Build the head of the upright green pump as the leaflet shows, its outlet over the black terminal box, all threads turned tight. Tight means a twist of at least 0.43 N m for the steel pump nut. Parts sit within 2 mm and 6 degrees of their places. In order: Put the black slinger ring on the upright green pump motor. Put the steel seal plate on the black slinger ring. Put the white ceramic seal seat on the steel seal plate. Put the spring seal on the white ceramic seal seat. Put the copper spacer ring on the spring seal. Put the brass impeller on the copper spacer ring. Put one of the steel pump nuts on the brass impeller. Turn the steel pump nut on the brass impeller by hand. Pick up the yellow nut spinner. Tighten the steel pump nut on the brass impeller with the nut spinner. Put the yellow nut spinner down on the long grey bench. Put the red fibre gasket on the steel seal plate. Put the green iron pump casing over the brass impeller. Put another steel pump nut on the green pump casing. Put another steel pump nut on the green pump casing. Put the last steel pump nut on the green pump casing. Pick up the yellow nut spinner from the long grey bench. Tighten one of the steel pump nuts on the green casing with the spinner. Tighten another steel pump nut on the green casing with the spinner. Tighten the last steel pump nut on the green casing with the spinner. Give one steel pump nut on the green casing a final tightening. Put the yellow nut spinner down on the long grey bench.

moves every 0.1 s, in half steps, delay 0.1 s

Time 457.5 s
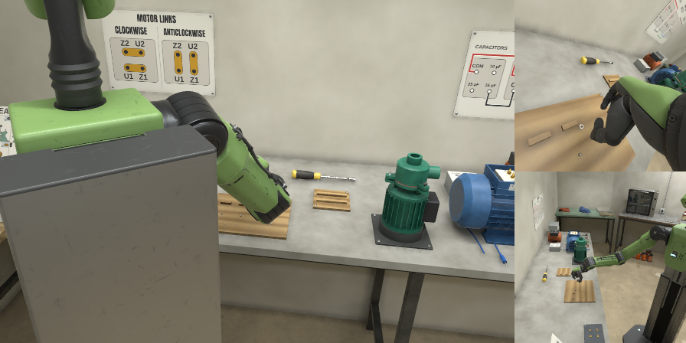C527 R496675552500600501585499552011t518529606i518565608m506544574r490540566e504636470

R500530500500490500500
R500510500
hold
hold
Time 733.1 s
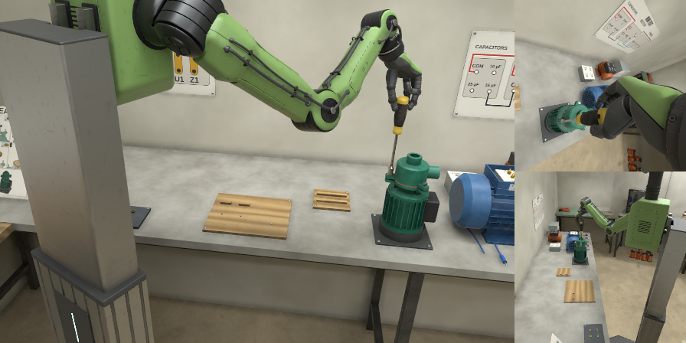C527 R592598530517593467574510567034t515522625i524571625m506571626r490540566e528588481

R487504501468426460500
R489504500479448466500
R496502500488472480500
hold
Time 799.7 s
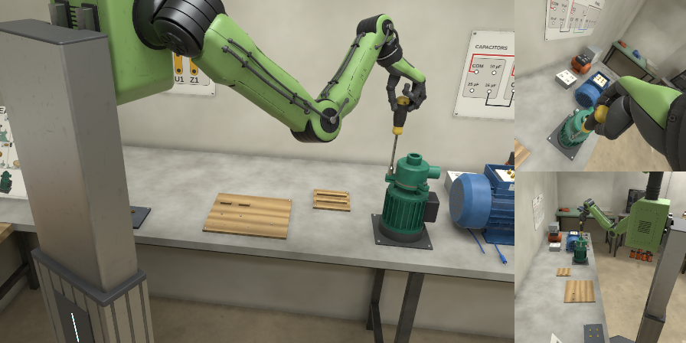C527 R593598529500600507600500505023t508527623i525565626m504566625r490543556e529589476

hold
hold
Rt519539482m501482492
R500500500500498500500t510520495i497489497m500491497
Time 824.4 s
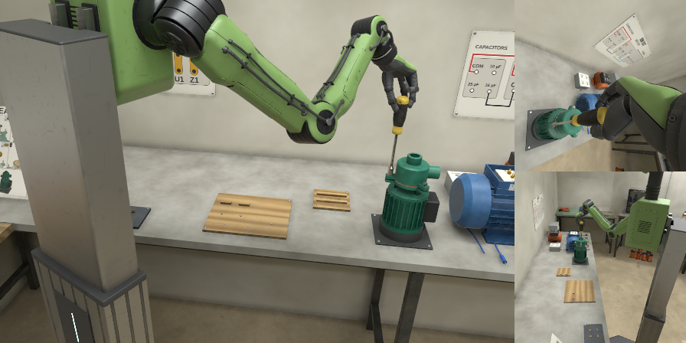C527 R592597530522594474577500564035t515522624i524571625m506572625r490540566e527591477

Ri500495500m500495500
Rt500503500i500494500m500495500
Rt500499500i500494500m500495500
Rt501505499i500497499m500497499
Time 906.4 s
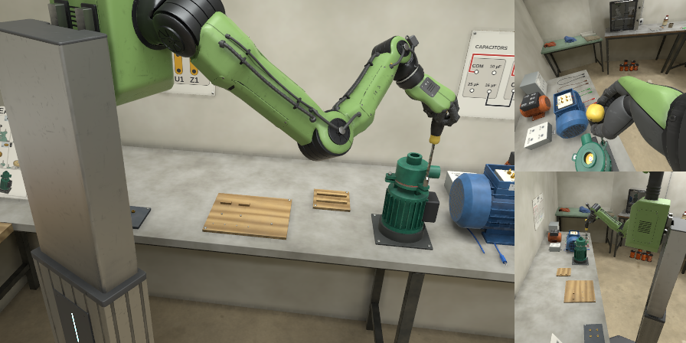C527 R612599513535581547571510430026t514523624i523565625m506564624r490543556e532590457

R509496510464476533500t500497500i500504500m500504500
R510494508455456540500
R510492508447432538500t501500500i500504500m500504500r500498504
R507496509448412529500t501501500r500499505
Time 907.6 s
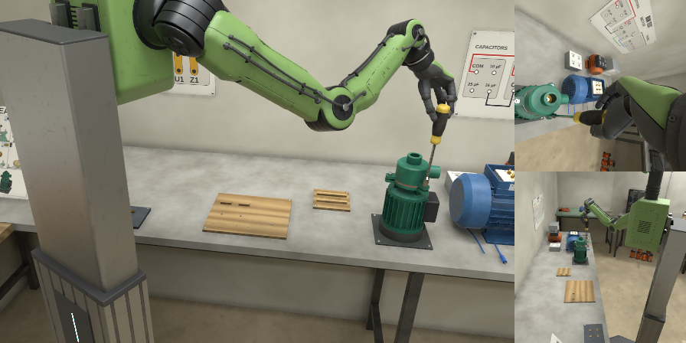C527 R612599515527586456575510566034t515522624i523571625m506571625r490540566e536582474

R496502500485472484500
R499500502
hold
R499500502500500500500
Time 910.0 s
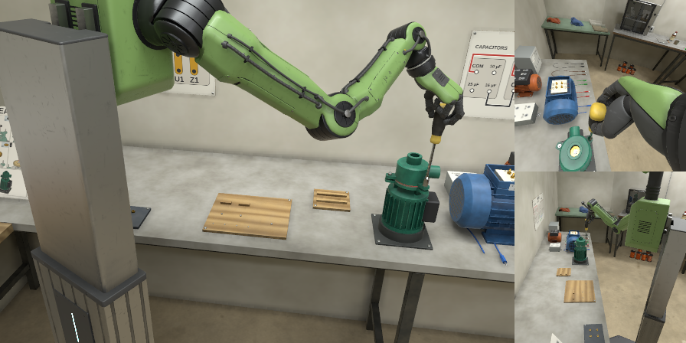C527 R613599513521591537575509435025t514526624i524567625m505566624r490542556e536584467

R494504498530512473500t503518495i498489497m500493498r500501500
R497502501513504488500t503517495
Rt503515496i498491497m500494498r500501500
Rt503513497i499492498m501495499
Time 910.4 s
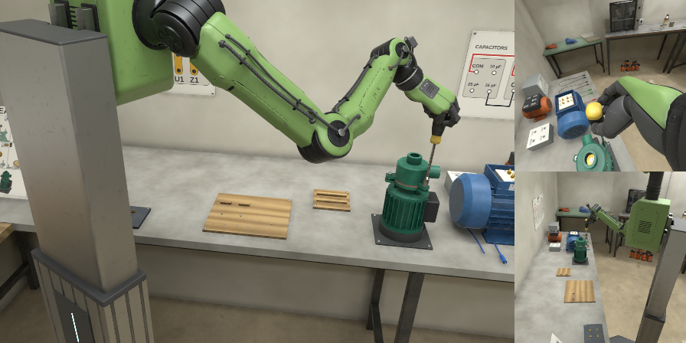C527 R612599513538578549571509430025t514526624i524567626m505566624r490543556e532591455

R500500504
hold
Rt501508499i499495499m500497500
R499500502499500504500t500501500i499499500m500499500
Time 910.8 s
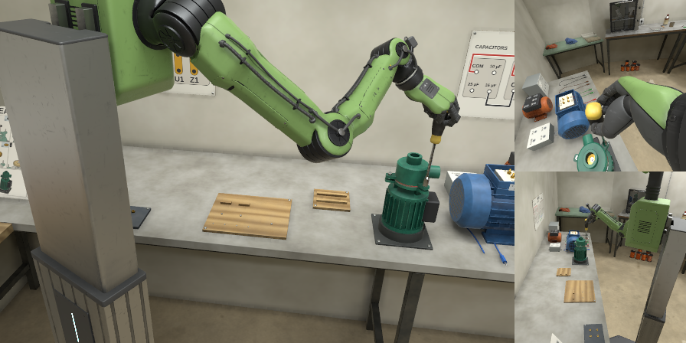C527 R612599513538579549571509430026t515526624i524568626m506567624r490543556e532590456

R501498503492500510500t500499500i500501500m500501500
R503498503485496518500t500498500i500502500m500503500
R506496507473486526500t500498500i500503500
R510496508460470536500
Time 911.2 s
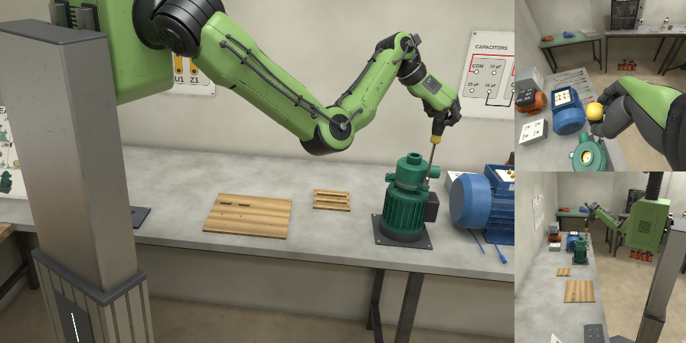C527 R612599513530585543572510431030t514524624i524570626m506569624r490543556e533589460

R512494509453448540500i500502500r500499502
R509494510448426536500r500498504
R505496508448410525500t501499500m500501501r500498506
R501498509449400515500r500499505
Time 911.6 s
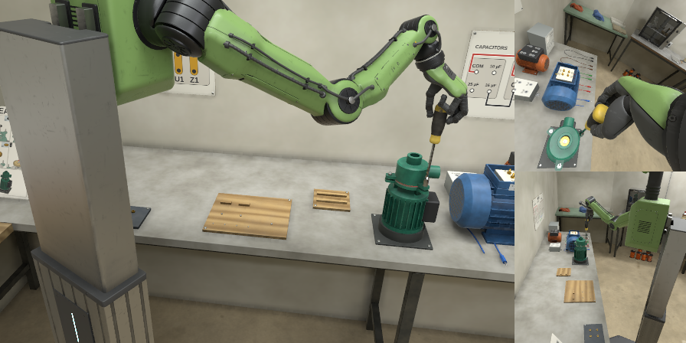C527 R613598514491599509595512470033t514523624i524572626m506570625r490541560e539576475

R498500510451398505500r500499504
R496500511451398494500m500501500r500499503
R492502510450400485500r500499503
R488504508449402476500i500499499r500500502
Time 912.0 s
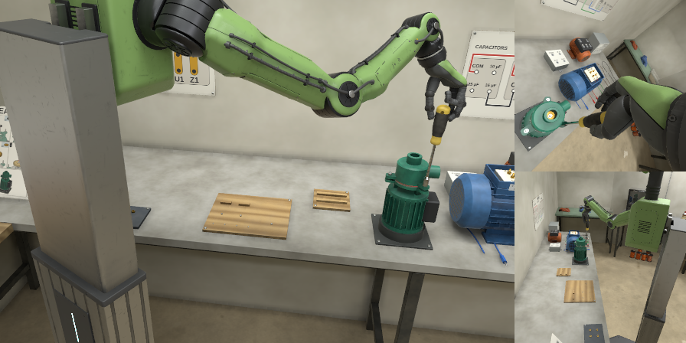C527 R613598514497596473595511529034t515522624i524572626m506571625r490540564e539575477

R487504506452412469500
R488504504463430469500
R491504501475454475500
R496502500488478487500
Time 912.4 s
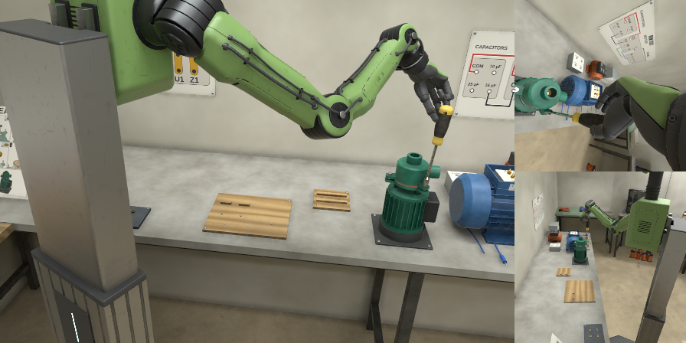C527 R612599515538581455567510574034t515522624i524571625m506571625r490540566e534585471

hold
hold
hold
hold
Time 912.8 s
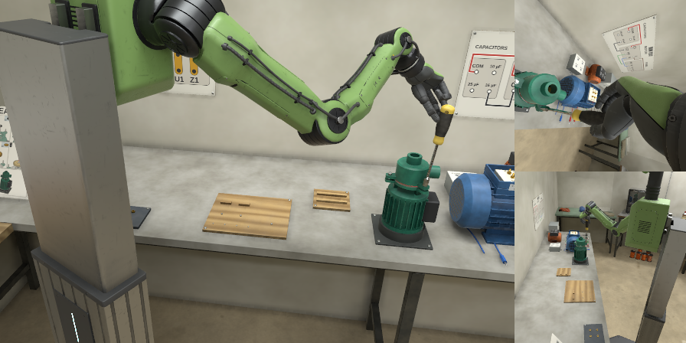C527 R612599515543578455563510577034t515522624i524571625m506571625r490540566e533588469

R500500500502502501500t500505500i500496500m500495500
R500500500503504503500
R502500501504508506500t500505500i500496500m500495500
R502498501507514509500t500504500i500496500m500495500
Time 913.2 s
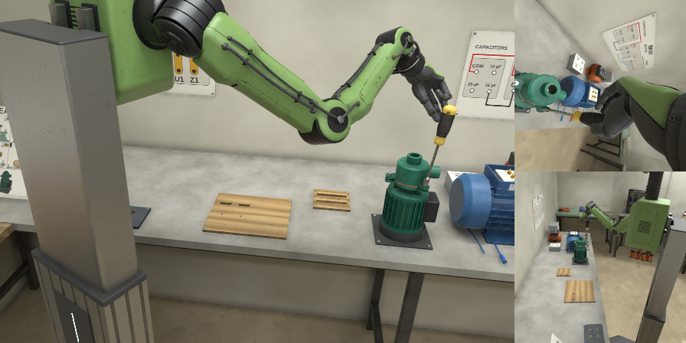C527 R612599515541579455564510576026t515526624i524567625m506567625r490540566e533587469

R504498500513526516500t500504500i500496500m500495500
R507496498522542521500t500504500i500496500m500495500
R510496497533562526500t500504500i500496500m500495500
R510496495539576526500t500504500i500496500m500495500
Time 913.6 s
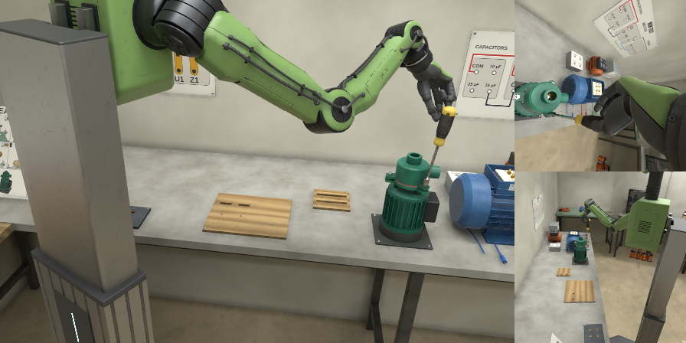C527 R612599515520588458579510560016t515531624i524563625m506561625r490540566e535583473

R509496493543586521500t500504500i499496500m500495500
R506498490544590513500t500504500i499496500m500495500
R502498488544590504500t499505500i500496500m500495500
R501498487544590497500t499505500i500496500m500495500
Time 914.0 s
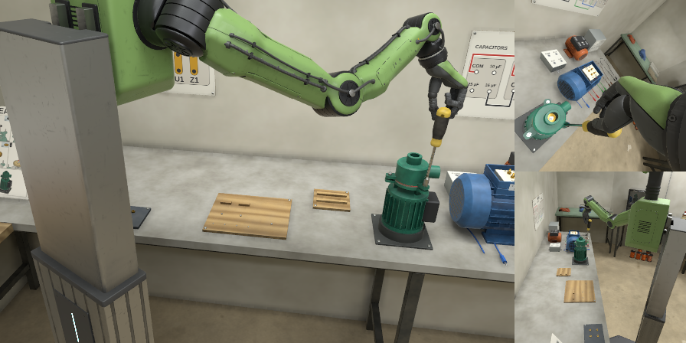C527 R613599514490598486599512507006t516536624i523558625m506555626r490540566e539575477

R498500489544590491500t500505500i500496500
R494502489545588483500t500505500i500495500
R490504492550580470500t500502499i500498500
R488506491554568461500t501509497i499497499m500495498r499500500
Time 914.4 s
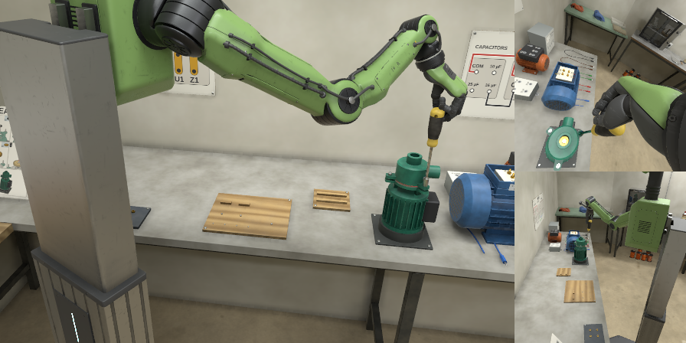C527 R613598514501597523586511449000t515541625i524553625m506552626r490540565e539578473

R488510491551546457500t502516494i498494497m499492496r500501499
R490516492543524461500t502520492i498491496m499490494r500501498
R494508498525508473500t501511496i499496498m499494497
R497510501510502491500t501511496i499495498r500501498
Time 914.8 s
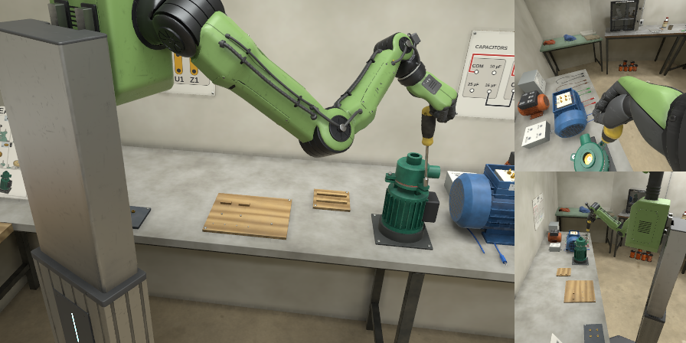C527 R612598513537580548571509430000t516544624i524552625m506549625r490542560e533589458

Rt500514493i498494497m499493496r500501498
Rt500512495i499494498m499494497r500501498
R500500500t500509496i499496499m500496498r500501498
R501500498r500500498
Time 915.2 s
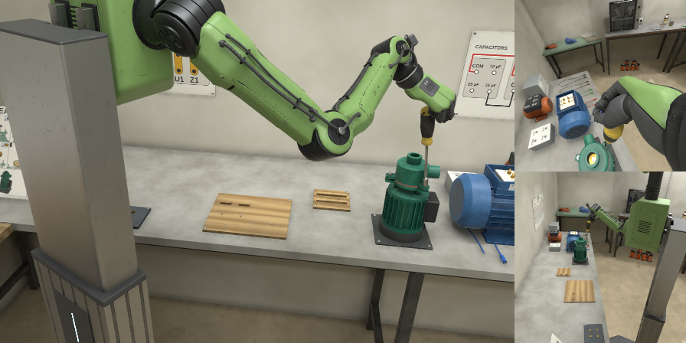C527 R612598514538578549571510430000t516545623i524553625m505548624r490543558e532590456

Rt499508496r500500498
hold
Rt499508496m499496498
R499500502500500500500i499496498
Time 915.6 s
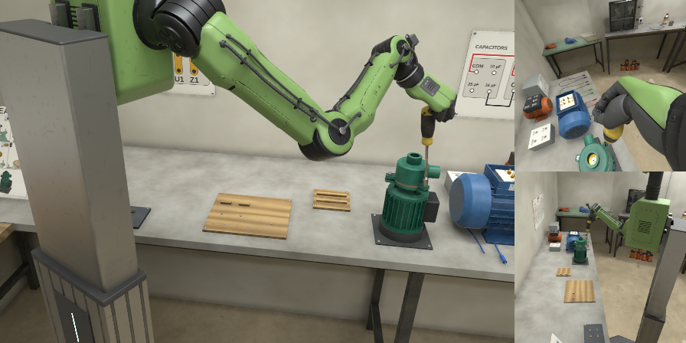C527 R613598513538578549571510430000t517545623i524553625m506549625r490543556e532590456

R500500500m499497498
hold
Rt499507496
hold
R498500499t499505497i500498499m500498499
Rt498493501i501508502m501509502r500499503
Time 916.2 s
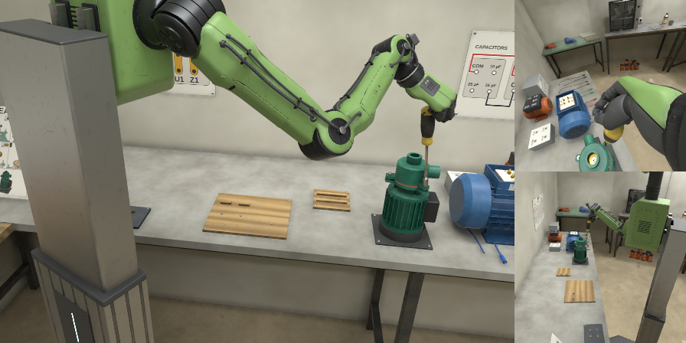C527 R613598513538578549570510430000t516545622i524553625m505548624r490543556e532590457

Rt498474502i503521502m500520502r500497507
Rt498465502i501526501m500529501r500499507
Rt498467501i500520500m501522500r500499506
Rt497476499i498512499m501516500r500499504
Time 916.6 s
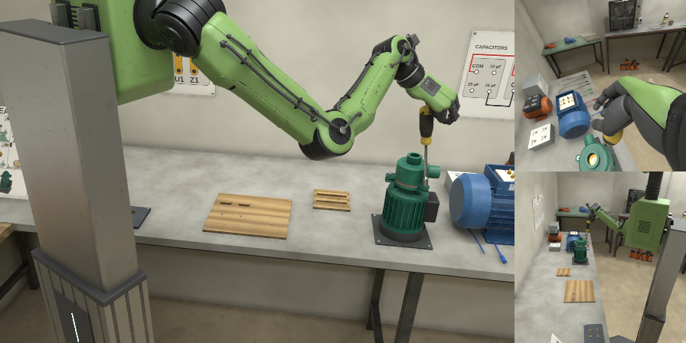C527 R613598513538578549570510430028t517526624i526571627m505567626r490541562e532590457

Rt499489499
Rt500501500
Rt500506501
hold
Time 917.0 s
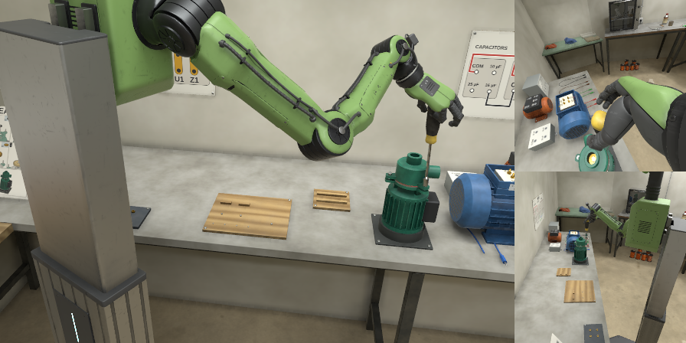C527 R612598513538578549570510430063t514505623i524583626m506583626r490540566e532590456

Rt501503500i500499499m500500499
Rt501502500i499499499m501499499
hold
hold
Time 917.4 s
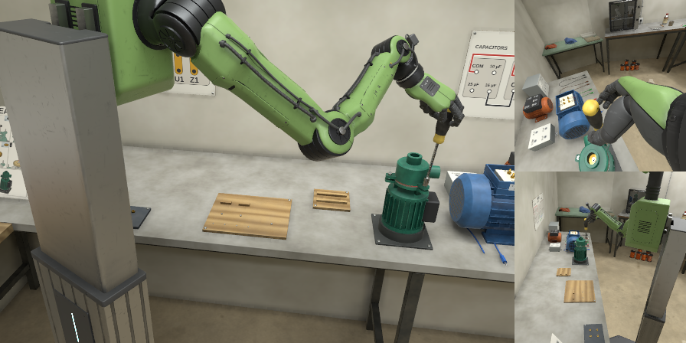C527 R612598513538578549571510430057t515511624i524582625m506583625r490540566e532590456

R506504502489494506500
R510506502478486513500
R511502504473482515500
R509500505475480514500
